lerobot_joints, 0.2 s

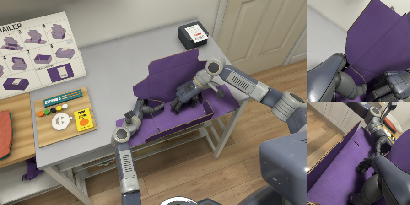R joints 23 65 -67 66 89 -78 -57, 534 -34 817, 0 1 -100, -2 100 1, 59, tips 16 10 124, 24 84 125, 6 83 125, -10 40 66, -21 39 60. L joints 41 29 -49 76 95 -47 9, 581 66 854, 2 -98 -18, -100 -2 0, 30, tips 15 -24 124, 21 -70 125, 4 -69 125, -13 -69 122, -28 -71 110. Torso joints 476. Base. Camera 36 272 1715, 53 -17 -83, -34 -94 -2
{"right_j1.pos": 23.0, "right_j2.pos": 65.3, "right_j3.pos": -66.7, "right_j4.pos": 66.2, "right_j5.pos": 88.5, "right_j6.pos": -77.9, "right_j7.pos": -56.7, "right_grip.pos": 61, "right_thumb_x.pos": 15.6, "right_thumb_y.pos": 10.1, "right_thumb_z.pos": 123.8, "right_index_x.pos": 23.8, "right_index_y.pos": 83.8, "right_index_z.pos": 125.1, "right_middle_x.pos": 6.3, "right_middle_y.pos": 83.4, "right_middle_z.pos": 124.8, "right_ring_x.pos": -9.6, "right_ring_y.pos": 40.0, "right_ring_z.pos": 66.5, "right_little_x.pos": -21.3, "right_little_y.pos": 39.0, "right_little_z.pos": 60.0, "left_j1.pos": 41.0, "left_j2.pos": 28.7, "left_j3.pos": -48.6, "left_j4.pos": 76.3, "left_j5.pos": 94.6, "left_j6.pos": -47.4, "left_j7.pos": 9.3, "left_grip.pos": 32, "left_thumb_x.pos": 15.1, "left_thumb_y.pos": -24.0, "left_thumb_z.pos": 124.2, "left_index_x.pos": 20.9, "left_index_y.pos": -69.6, "left_index_z.pos": 125.1, "left_middle_x.pos": 3.8, "left_middle_y.pos": -69.3, "left_middle_z.pos": 125.0, "left_ring_x.pos": -12.6, "left_ring_y.pos": -69.0, "left_ring_z.pos": 121.8, "left_little_x.pos": -27.7, "left_little_y.pos": -71.0, "left_little_z.pos": 109.6, "t1.pos": 476.4, "forward.pos": 0.0, "left.pos": 0.0, "turn_left.pos": 0.0}

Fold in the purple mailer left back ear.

{"right_j1.pos": 22.8, "right_j2.pos": 64.5, "right_j3.pos": -67.3, "right_j4.pos": 65.0, "right_j5.pos": 87.9, "right_j6.pos": -77.2, "right_j7.pos": -57.7, "right_grip.pos": 60, "right_thumb_x.pos": 11.8, "right_thumb_y.pos": 12.3, "right_thumb_z.pos": 123.7, "right_index_x.pos": 23.6, "right_index_y.pos": 83.7, "right_index_z.pos": 125.6, "right_middle_x.pos": 6.2, "right_middle_y.pos": 85.7, "right_middle_z.pos": 125.9, "right_ring_x.pos": -9.6, "right_ring_y.pos": 40.0, "right_ring_z.pos": 65.7, "right_little_x.pos": -21.2, "right_little_y.pos": 39.0, "right_little_z.pos": 60.1, "left_j1.pos": 40.5, "left_j2.pos": 29.2, "left_j3.pos": -48.4, "left_j4.pos": 75.7, "left_j5.pos": 95.0, "left_j6.pos": -47.2, "left_j7.pos": 9.2, "left_grip.pos": 20, "left_thumb_x.pos": 16.1, "left_thumb_y.pos": -32.9, "left_thumb_z.pos": 122.2, "left_index_x.pos": 20.9, "left_index_y.pos": -64.6, "left_index_z.pos": 124.1, "left_middle_x.pos": 3.8, "left_middle_y.pos": -66.6, "left_middle_z.pos": 124.5, "left_ring_x.pos": -12.5, "left_ring_y.pos": -64.2, "left_ring_z.pos": 121.7, "left_little_x.pos": -27.6, "left_little_y.pos": -66.4, "left_little_z.pos": 109.5, "t1.pos": 475.5, "forward.pos": 0.1, "left.pos": 0.1, "turn_left.pos": 0.0}
